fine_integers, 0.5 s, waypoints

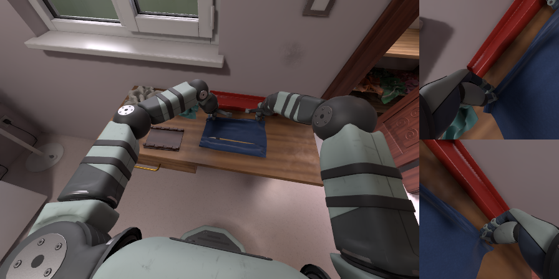R 684 -125 832, -3 0 -100, 100 0 -3, 0, tips 13 35 105, 19 42 106, 5 40 106, -11 39 102. L 654 85 832, -2 1 -100, -100 -1 2, 0, tips 12 -33 105, 18 -42 105, 4 -39 105, -11 -38 102. Base. Head 10 55. Camera 128 13 1410, 56 10 -82, 17 -98 0
68406,-12493,83236,-22012,-22029,320,0,1338,3494,10520,1907,4221,10557,526,4037,10560,-1055,3859,10241,65428,8505,83167,22194,-22053,-315,0,1245,-3305,10505,1833,-4161,10537,413,-3902,10543,-1100,-3803,10218,0,0,0,1754,9609

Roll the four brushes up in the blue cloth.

64770,-12545,87603,-22051,-22518,-167,0,1678,6531,8879,1492,2285,9530,407,3104,10046,-1053,3926,10237,62429,8402,86896,22063,-22610,292,0,1634,-6351,8911,1546,-2343,9554,417,-2960,9984,-1099,-3796,10218,-21,2,1,1755,9606
